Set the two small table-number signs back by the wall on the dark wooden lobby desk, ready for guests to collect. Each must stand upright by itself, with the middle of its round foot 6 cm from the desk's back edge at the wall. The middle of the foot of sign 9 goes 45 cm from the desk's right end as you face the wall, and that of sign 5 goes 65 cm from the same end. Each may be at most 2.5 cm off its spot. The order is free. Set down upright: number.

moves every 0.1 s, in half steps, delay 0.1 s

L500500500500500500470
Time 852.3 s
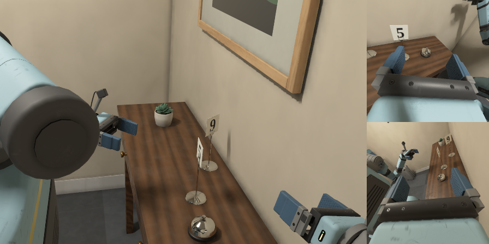C526 R556595377461507592589528536094e527657274 L466620474593512467467498406094e348662443

L505498505513502494500
L514496514537504488500
L521494522556508481500
L525492525572510477500
L532490530581510472500
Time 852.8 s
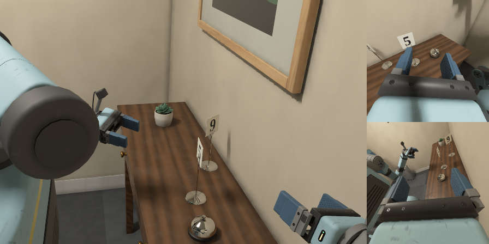C526 R556595377461507592589529536094e527657274 L472618478593513467465547419064e356666448

L536490532587512469500
L538492534593512469500
L538492536593510469500
L540490533593512469500
L540492533593512469500
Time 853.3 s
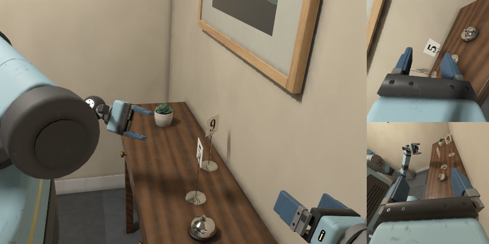C526 R556595377461507592589528536094e527657274 L482616487593512466481597483064e372672459

L540494533593512469500
L540492533593512469500
L540492533593512469500
L540494531593512469500
L542496531595510473500
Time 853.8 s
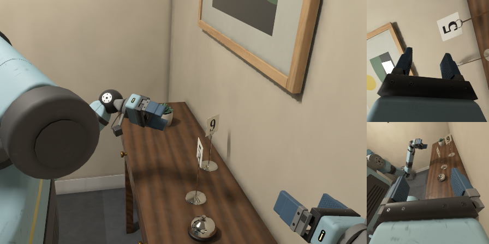C526 R556595377461507592589529536094e527657274 L493614496593512466514574566064e387673468

L542496535596506478500
L540498535599504486500
L540500535602504494500
L541500537603506502500
L539502538606508510500
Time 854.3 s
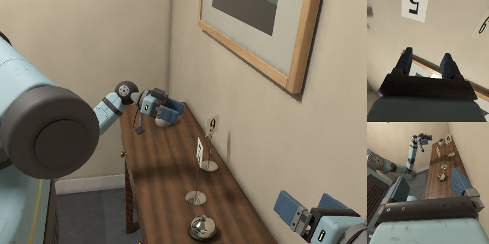C526 R556595377461507592589529536094e527657274 L505614506593529479526487596064e393665482

L539502538607510517500
L539502540604514524500
L537504540600520530500
L537504538599524537500
L535504538596530541500
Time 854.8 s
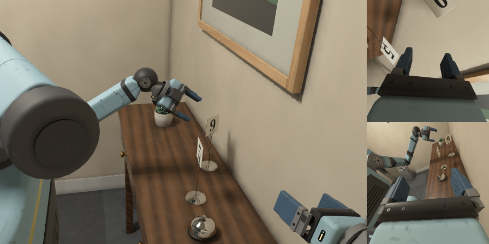C526 R556595377461507592589529536094e527657274 L516615516582557507551422538064e391638505

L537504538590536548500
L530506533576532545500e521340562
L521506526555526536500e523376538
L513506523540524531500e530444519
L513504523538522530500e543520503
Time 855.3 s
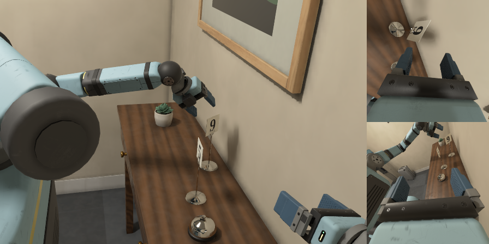C526 R556595376461507592589528536094e527657274 L524616525563572529578444471064e397604519

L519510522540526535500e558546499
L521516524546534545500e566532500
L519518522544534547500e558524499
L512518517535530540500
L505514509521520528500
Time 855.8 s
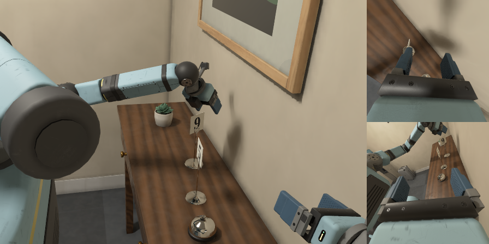C526 R557595376461507592589529536094e527656274 L528620531544578544576493435064e412612519

hold
hold
L496500500500500500500
L477500511500502500500
L456504523500504500500
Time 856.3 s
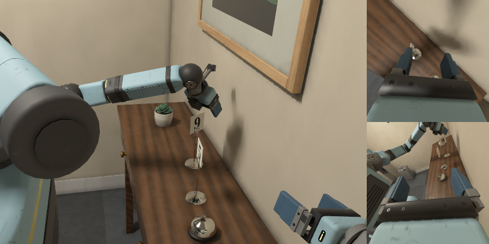C526 R557595377461507592589529536094e527657274 L527621532542579545573500432064e411610519

L451522528500506500500
L461542527
L482556520500502500500
L502558514500502500484
L507550509
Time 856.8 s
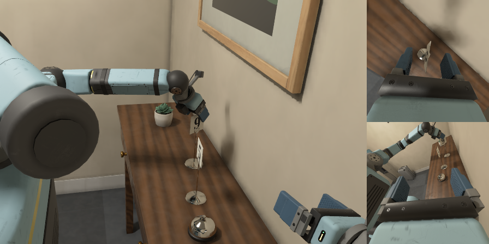C526 R556595376461507592589529536094e527657274 L519633539543579544571500429064e399601520

L505534505500500500460
L502518502500500500460
L500506500500500500467
L500502500
hold
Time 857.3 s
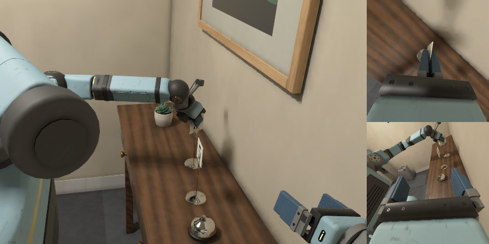C526 R556595377461507592589528536094e527656274 L520638539543579544571500429004e400603520

hold
L500482500
L500464500
L500448500
L500444500
L500464500
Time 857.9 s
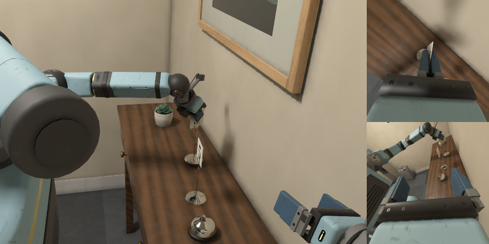C526 R556595377461507592589529536094e527656274 L520629539543579544571500429004e400601520

hold
hold
hold
L521496473500508500500
L542492447500516500500
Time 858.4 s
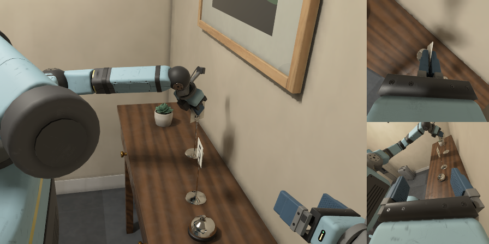C526 R556595377461507592589529536094e527656274 L520626539544579543570500429004e402603520

L554494433500524500500
L558498429500530500500
L558502427500532498500
L556508427500532498500
L552520433500528500500
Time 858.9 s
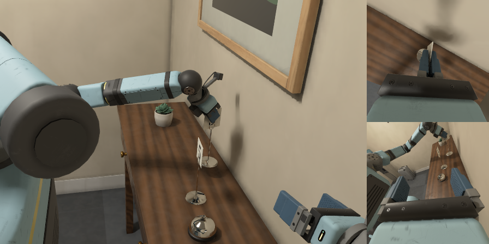C526 R556595377461507592589529536094e527656274 L535626520553579531550500413004e416616518

L545530442500524500500
L531540460498516498500
L517542478498508498500
L507536489
L500524496
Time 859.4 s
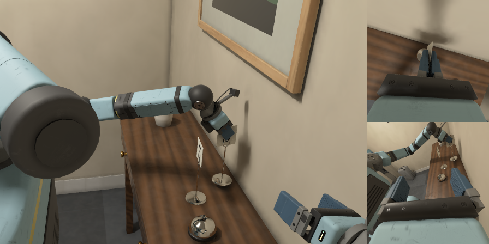C526 R556595377461507592589529536094e527656274 L544636508558579521535500406004e422623515

L498512500
hold
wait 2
L500500500
hold
hold
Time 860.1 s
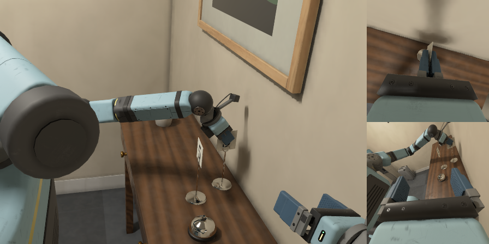C526 R556595377461507592589529536094e527657274 L544638507558579521535500406004e421623515

hold
L500502500500500500518
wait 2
L500500502
L496488498500500500540
L487460495500500500540
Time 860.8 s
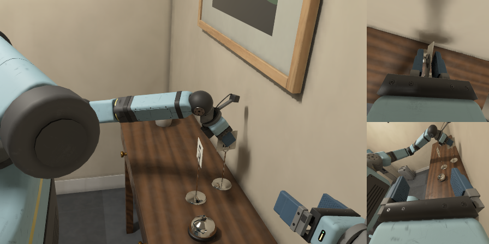C526 R556595377461507592589529536094e527656274 L544637507558579521535500406042e421623515

L477436491500498500522
L470426485502492500500
L472434481502484500500
L478452481500474500500
L483468480500468500500
